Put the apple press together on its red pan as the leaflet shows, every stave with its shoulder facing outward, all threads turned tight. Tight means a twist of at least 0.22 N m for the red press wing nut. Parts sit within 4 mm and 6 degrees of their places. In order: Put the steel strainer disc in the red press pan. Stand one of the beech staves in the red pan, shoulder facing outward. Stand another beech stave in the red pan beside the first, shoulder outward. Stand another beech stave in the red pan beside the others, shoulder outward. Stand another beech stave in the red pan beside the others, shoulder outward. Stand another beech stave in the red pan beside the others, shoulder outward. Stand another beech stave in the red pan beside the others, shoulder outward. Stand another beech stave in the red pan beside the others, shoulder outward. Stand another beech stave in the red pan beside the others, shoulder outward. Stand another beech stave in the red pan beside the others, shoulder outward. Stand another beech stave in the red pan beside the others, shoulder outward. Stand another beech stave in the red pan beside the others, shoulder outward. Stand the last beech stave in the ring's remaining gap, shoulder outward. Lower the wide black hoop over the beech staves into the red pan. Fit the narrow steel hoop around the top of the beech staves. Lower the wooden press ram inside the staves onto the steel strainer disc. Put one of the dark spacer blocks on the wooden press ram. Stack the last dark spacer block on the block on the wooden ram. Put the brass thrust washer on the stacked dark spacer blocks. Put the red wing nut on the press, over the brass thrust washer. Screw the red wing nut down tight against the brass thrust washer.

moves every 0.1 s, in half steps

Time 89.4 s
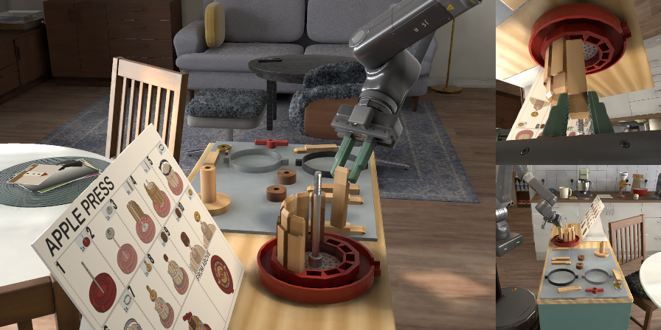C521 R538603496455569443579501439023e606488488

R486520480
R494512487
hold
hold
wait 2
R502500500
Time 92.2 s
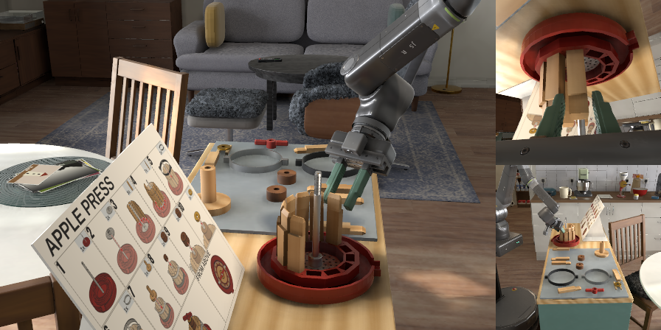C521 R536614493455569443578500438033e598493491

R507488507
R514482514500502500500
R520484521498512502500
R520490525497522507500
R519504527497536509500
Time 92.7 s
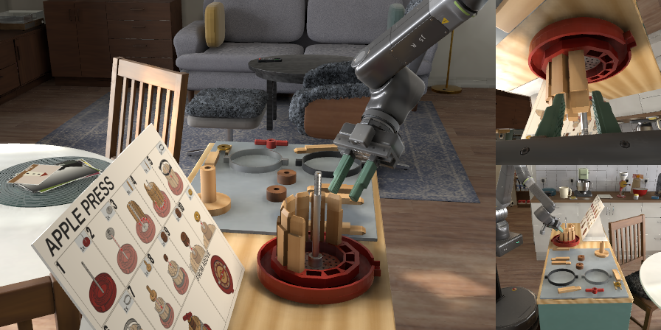C521 R539611497449567446573500431033e603491492

R518516525497546509500
R518522525497550509500
R521524529499552508500
R525524530501554506500
R528524532500554502500
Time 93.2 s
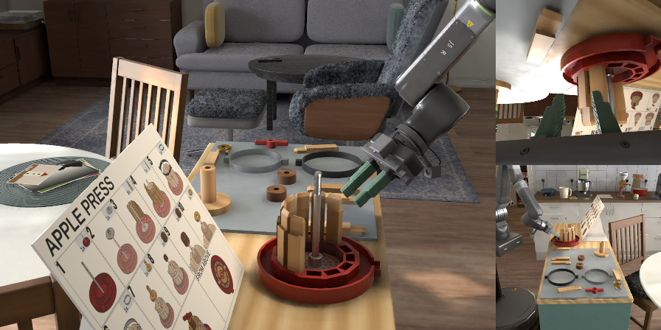C521 R544617505425562476534503406033e608490497

R530524532498552498500
R530522532497550496500
R527522530497548496500
R523522527495542497500
R511524516497524496500
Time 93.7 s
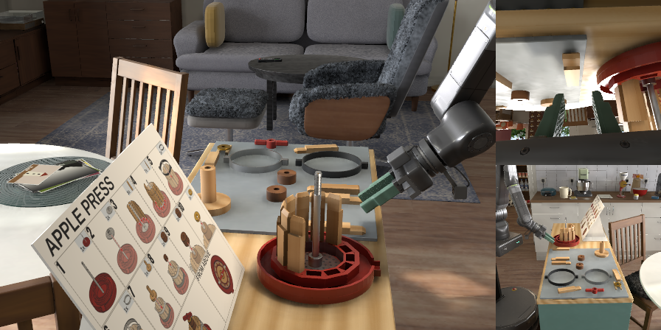C521 R551623513424564509489500401033e610492503

R499522506500508498500
R496514501500502500500
hold
hold
R502500498
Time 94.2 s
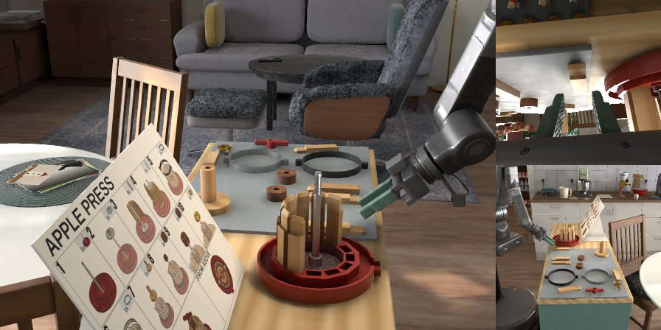C521 R551626514425565512485500401033e607495506

R498508498
R494520499
R492530499
R492534499
R492530499500500502500
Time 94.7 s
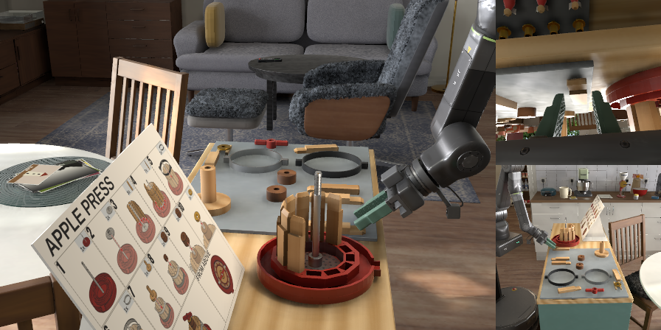C521 R549633515424564511485500401033e602501512

R494524499
R498514500
hold
R502498498
hold
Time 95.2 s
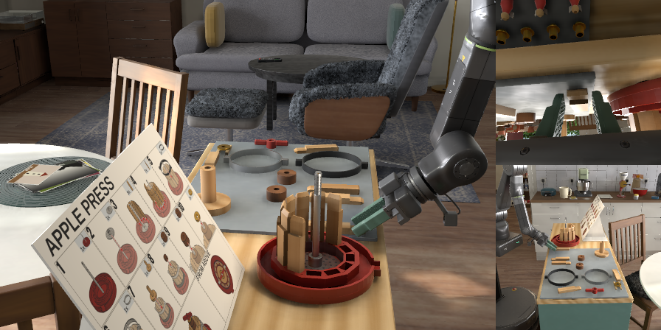C521 R548636515424564511485500401033e599505516

R500498498500500500467
hold
hold
hold
hold
hold
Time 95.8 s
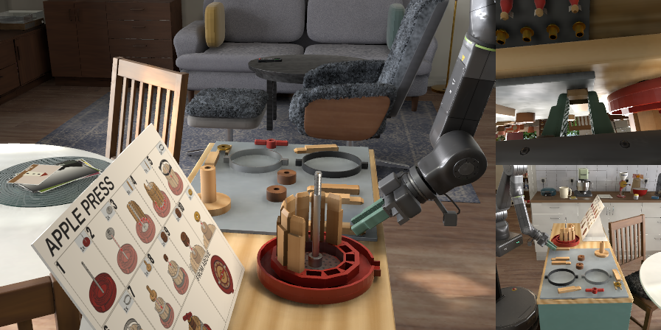C521 R548636515424564511485500401023e599505515

R502496500
R502484500
R502466498502498502500
R500436498512488508500
R498414498523478514500
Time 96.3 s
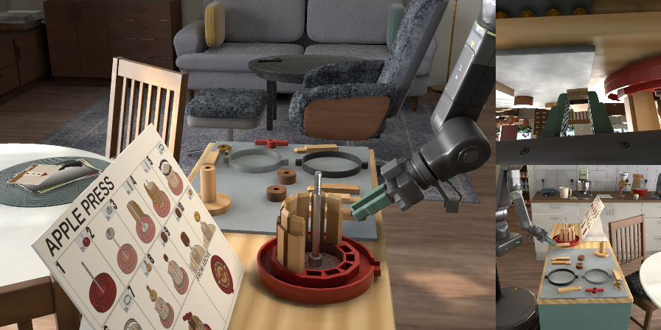C521 R548626515421560511491505401023e604498510

R497414496534470519500
R498424490538464520500
R500436486539462518500
R501444484541464515500
R501450480541464513500
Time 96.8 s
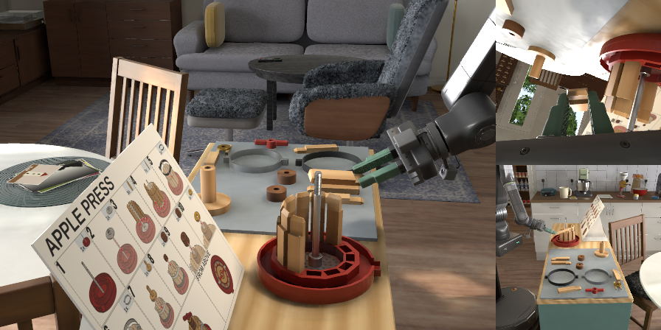C521 R548608512411545502519541411023e615489500

R502456475541462513500
R502464473542462511500
R502470475542464509500
R502474473544464507500
R502478473544464507500
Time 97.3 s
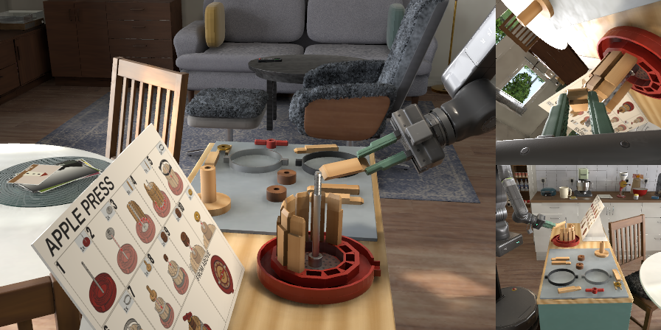C521 R548599505409540487540574445023e620485494

R502484473544464507500
R502488475543464505500
R500490478543464505500
R500492478543464503500
R498496478545466503500
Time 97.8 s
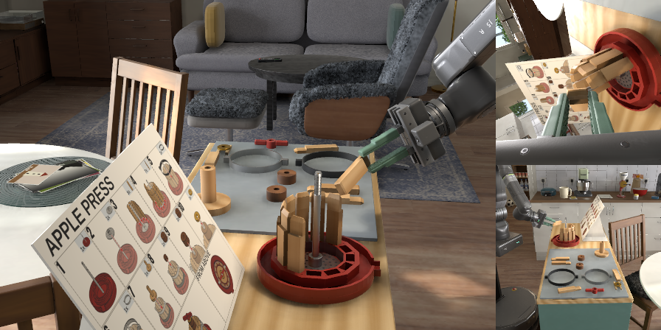C521 R548596499414544473547588495023e622483488

R499498480545466505500
R499500482545466505500
R497500484545466503500
R497500484545466505500
R497502484545466505500
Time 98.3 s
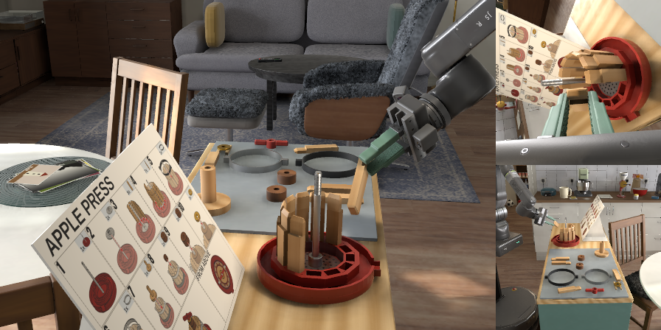C521 R548597494422554468536581546023e623481481

R499504484545466505500
R500504486543464505500
R500504486543464505500
R498506488543464505500
R500506488544464507500
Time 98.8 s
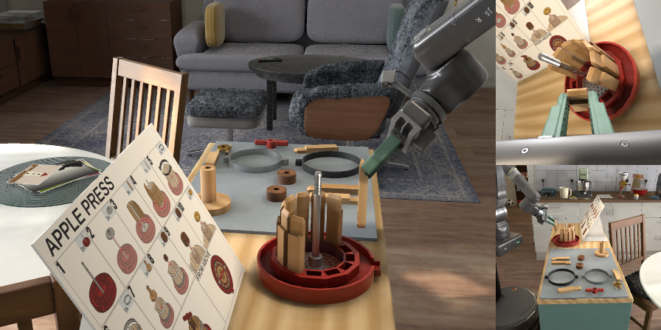C521 R547598491430564467510554583023e624480476

R500506490544464507500
R500506490544464507500
R499504492544464507500
R497504492544464507500
R493506493541466505500
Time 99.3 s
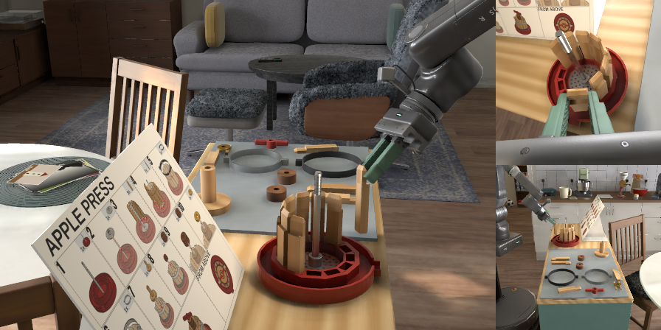C521 R546600489436572473476516596023e625479472

R487514492535472504500
R480522491525478504500
R478526491513488504500
R480524491504496501500
R489514494
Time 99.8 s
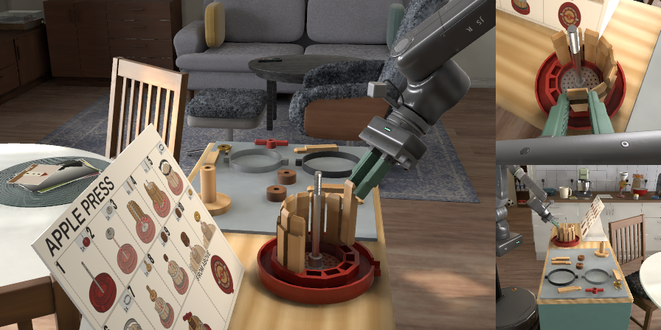C521 R541606486438575476463500593023e619481473

hold
hold
hold
hold
R500500500
R500504502
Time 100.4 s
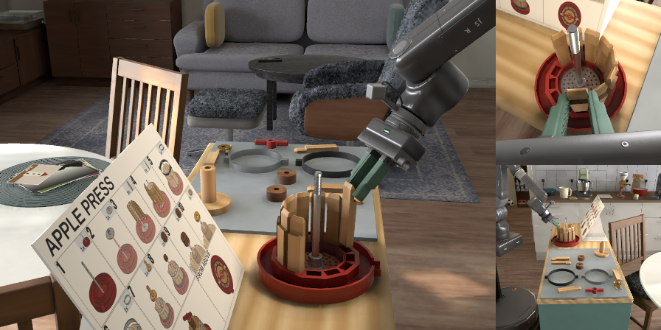C521 R541606486438575476463500593023e618481473

R502508502
R502510502
R502510500
R500512500
R500512500
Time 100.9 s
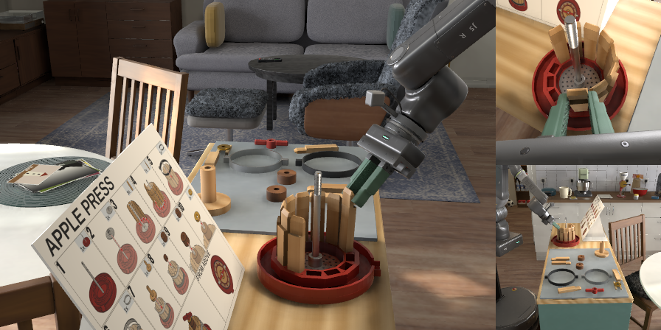C521 R541609487438575476463500593023e615482475

R502510500
R502510500
R502510500
R502510500
R502510500
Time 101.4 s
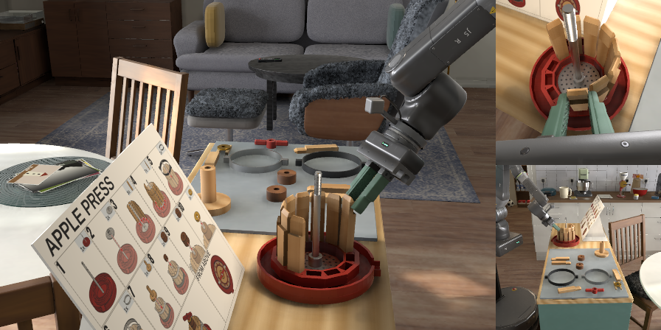C521 R541612487438575476463500593023e612483477

R500510500
hold
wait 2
R502500500500500500510
hold
hold
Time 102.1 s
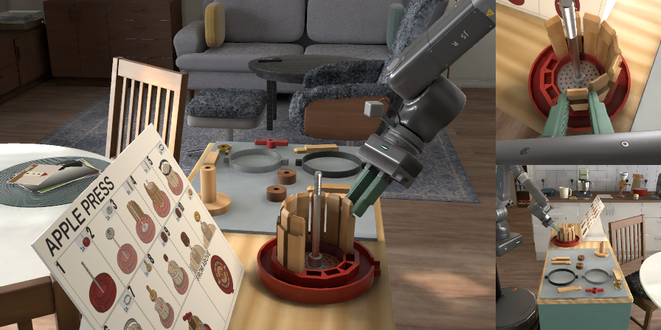C521 R541613487438575476463500593023e611484478

hold
hold
hold
R506494501
R513484504
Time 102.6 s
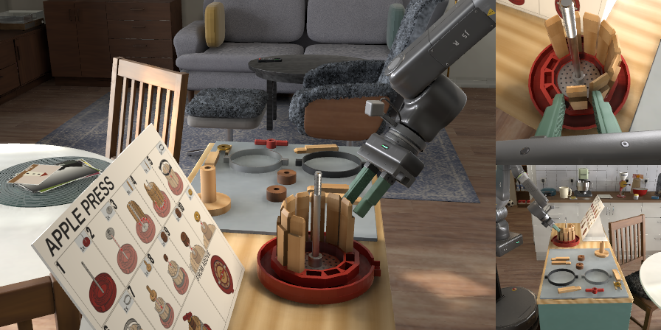C521 R541613487438575476463500593033e611484477

R521480517500504502500
R526486534500508502500
R526498558500514502500
R524512585498522502500
R523520602499526504500
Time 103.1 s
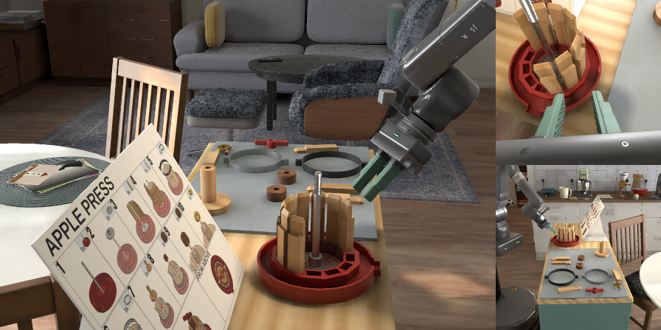C521 R548612502434573483476500597033e616483481

R522522606499526506500
R520522604501526508500
R520524604501524508500
R523524602501524508500
R526524603501526508500
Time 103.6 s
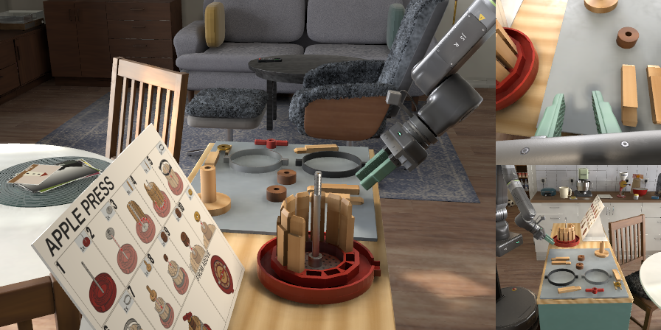C521 R554619531427568500499499600033e614489500

R523524600501526508500
R520524592499524508500
R511524565499520508500
R503524530
R497518507
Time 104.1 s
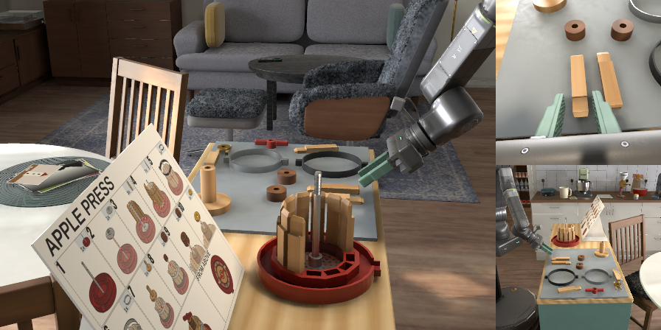C521 R557626548424564511515500599033e615497515

R498508498
hold
hold
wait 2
R498510498
R494520499
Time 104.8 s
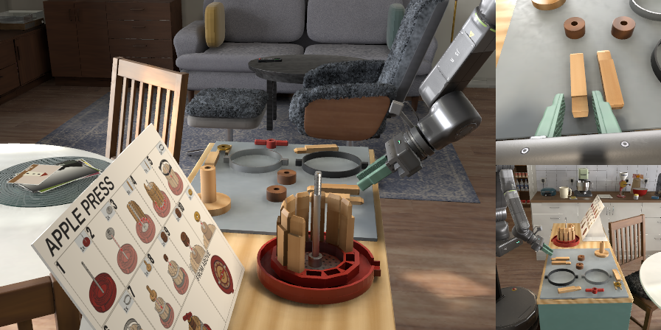C521 R556628548424564511515500599033e614499517

R492530499
R490534500
R492532499
R494524501
R498512500
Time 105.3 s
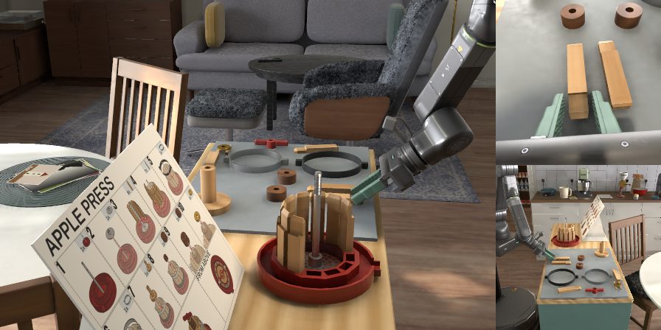C521 R553636549424564511515500599033e610505524

hold
hold
hold
R500498498502502500467
hold
R501498496500500500500
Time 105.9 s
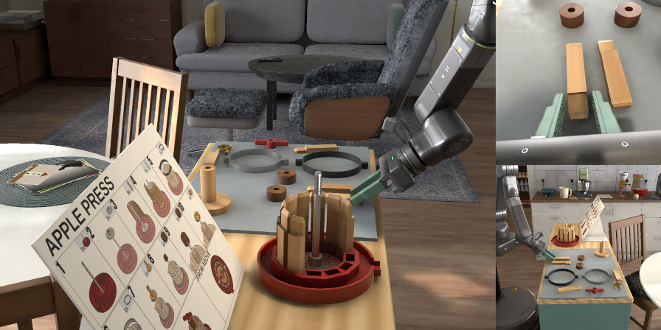C521 R553636549424564512516499599033e610506524

hold
hold
hold
R500496498
R500484498
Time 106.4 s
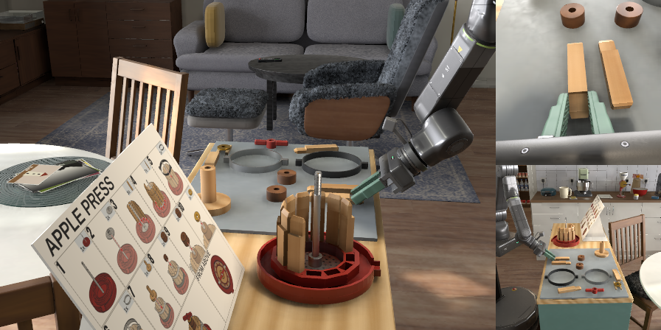C521 R553635549424564512515500599023e610506524

R501468496500498498500
R509456478503488493500
R515452457506476487500
R520456436507464481500
R522464423506456477500
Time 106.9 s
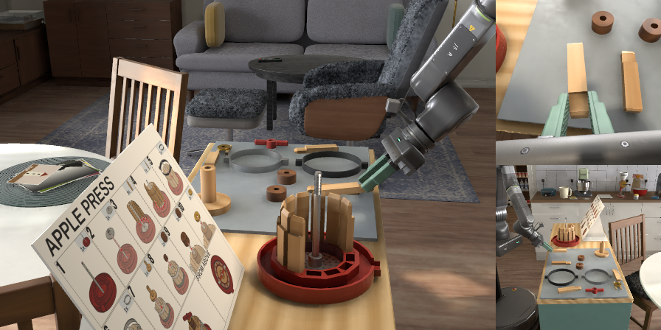C521 R557624539431572499494495600023e613495510

R521470419508452472500
R519472418507450470500
R516474414505448471500
R514474414505450469500
R512472415507452466500
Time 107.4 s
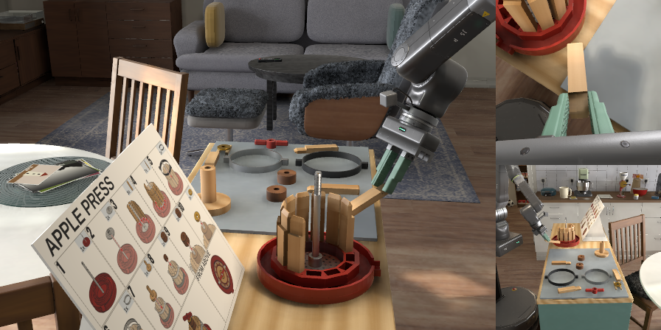C521 R561617517458588478449498586023e613486490

R507470412506452464500
R503470408510454464500
R495468408514458465500
R482466406521462466500
R470466406527462467500
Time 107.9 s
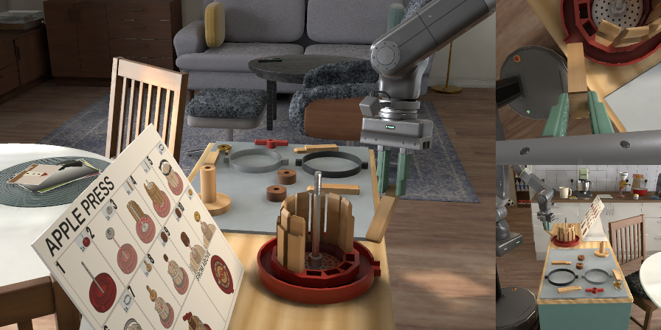C521 R559608492499599483421510560023e614482471

R454468406534464472500
R441474413539466479500
R430480423542468487500
R426484431545468490500
R423488442547468492500
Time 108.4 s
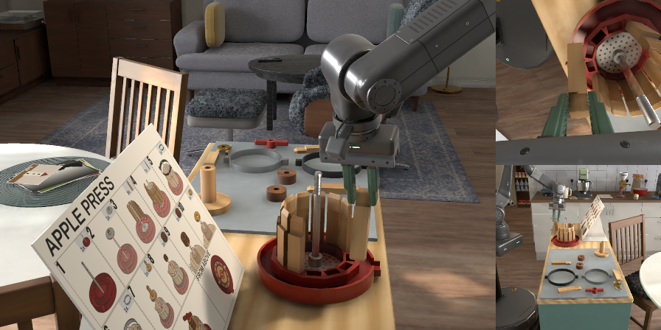C521 R541602471515596526407505536023e604485454

R424490448547470492500
R426492456548472494500
R433494463548476494500
R452506482538482496500
R474516502524488498500
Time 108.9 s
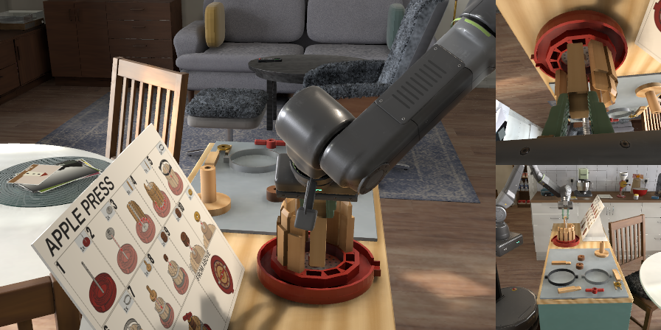C521 R524602461511576564401500516023e587497437

R493522519
R502522522
R505514515500500500500
hold
hold
hold
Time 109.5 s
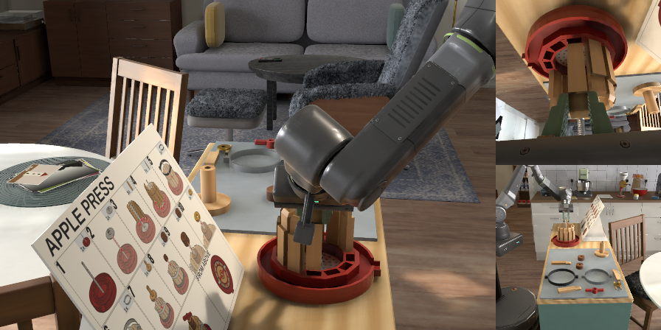C521 R523606464510575566401500515023e583499437

hold
hold
R503498504
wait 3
R504502501
R504506501
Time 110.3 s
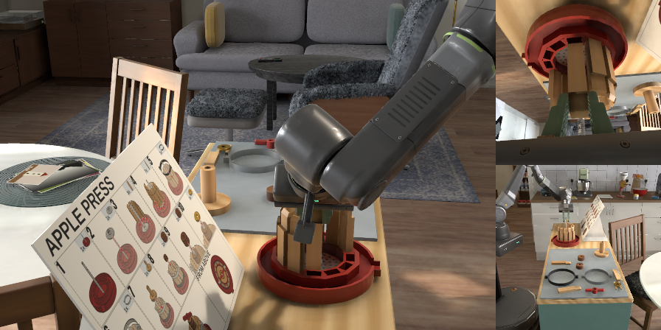C521 R524606465510575566401500515023e584499437

R502510500
R502510500
R502510500
R502510502
R502510502
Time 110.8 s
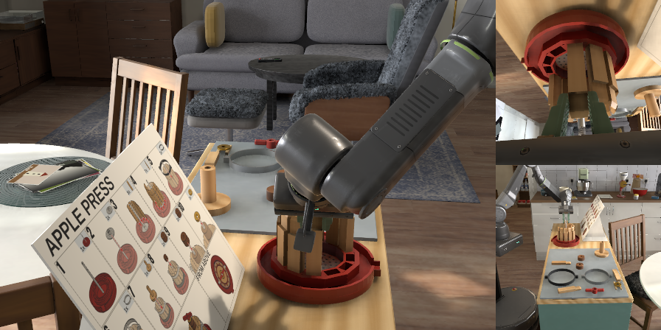C521 R524609465510575566401500515023e582501436

R502510502
R502510502
R502510502
R504510501
R504510501
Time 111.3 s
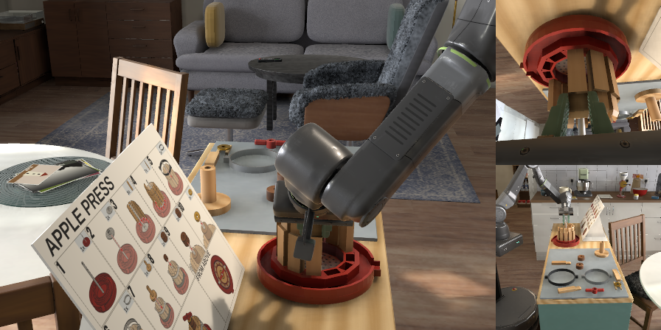C521 R524612465510575565401500515023e580502436

R502506502
R502502502
hold
hold
R502500502500500500510
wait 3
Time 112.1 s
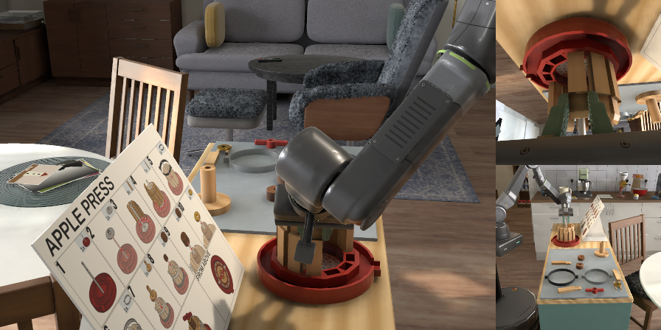C521 R524613465510575565401500515023e580502436

hold
R502498500
R502494498
R500486490
R503476481500500498500
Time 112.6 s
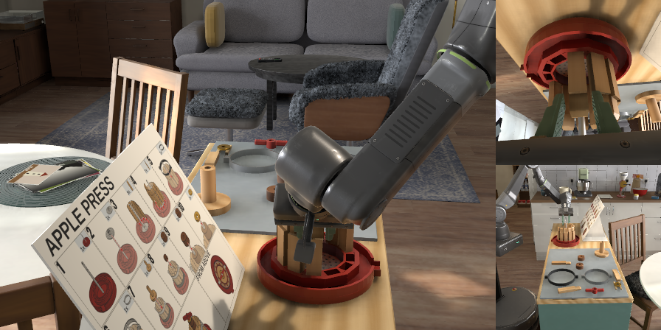C521 R524612464510575565401500515033e580502435

R516464477496494488500
R533458480488488478500
R554456493480484467500
R567456503477482457500
R572454508476482451500
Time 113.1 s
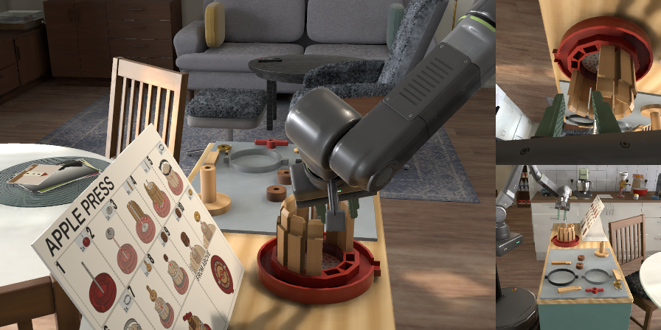C521 R534602460521579557403525502033e590495438

R572454508476482451500
R566458507477484459500
R556466507480486467500
R539476504486490476500
R524484500489494484500
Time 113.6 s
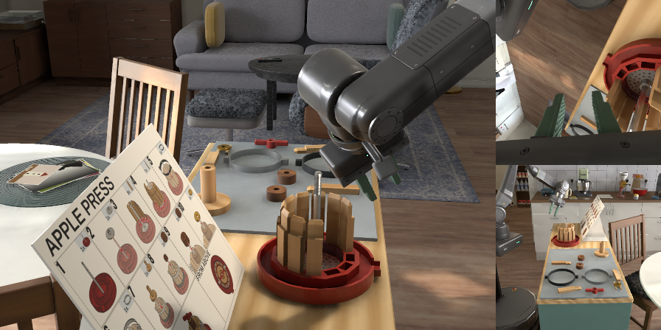C521 R549592462541578547418554481033e597489443

R512492498
hold
R502498502
hold
hold
B503496500
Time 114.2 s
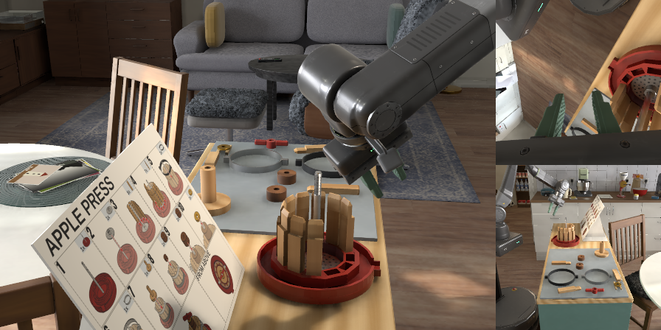C521 R550591462543578545420556479033e598489443

B508489500
B513482500
B518475500
B522469500
B527463499
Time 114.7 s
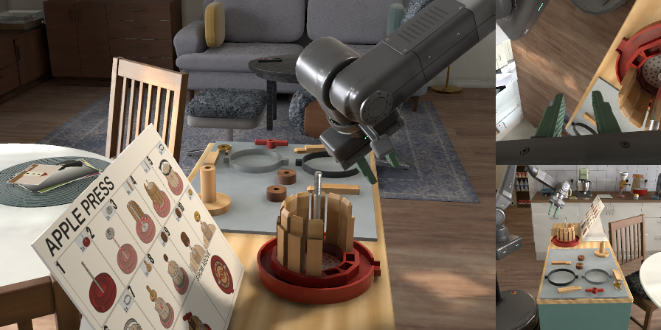C521 R551591477543578545420556479033e598489457

B531458499
B534454500
B536450500
B539447500
B540444499
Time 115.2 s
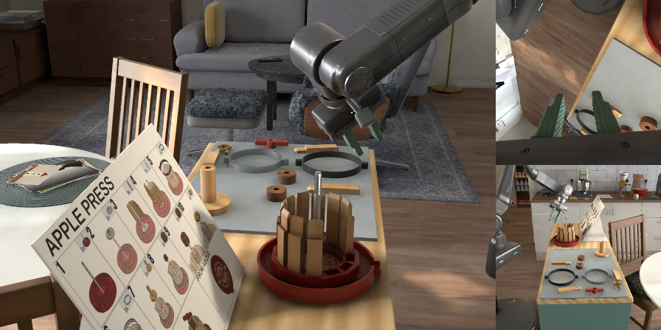C521 R551591510543578545420556479033e598489488

B541443499
B541443500
B541444500
B540445499
B539447499
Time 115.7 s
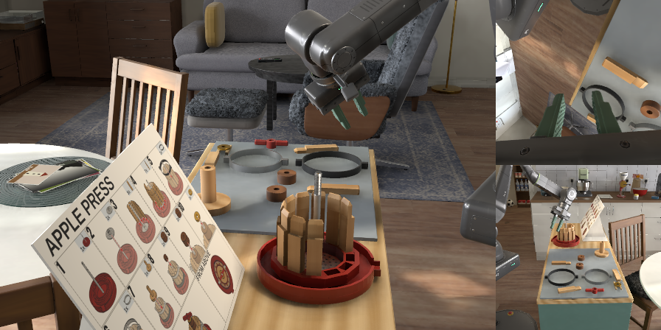C521 R551591548543578545420556479033e599489526

B536451500
B533455500
B529460500
B525465500
B521471500
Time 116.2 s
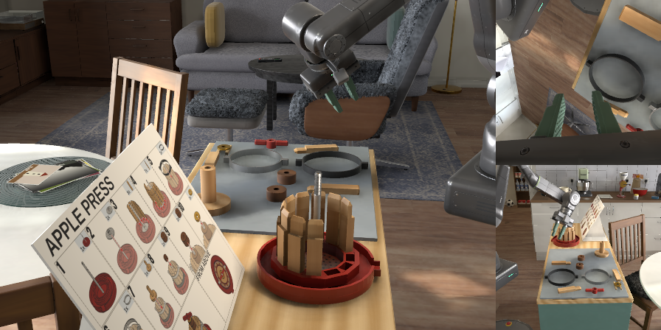C521 R552591576543578545420556479033e599489555

B517477499
B512484499
B506491500
hold
hold
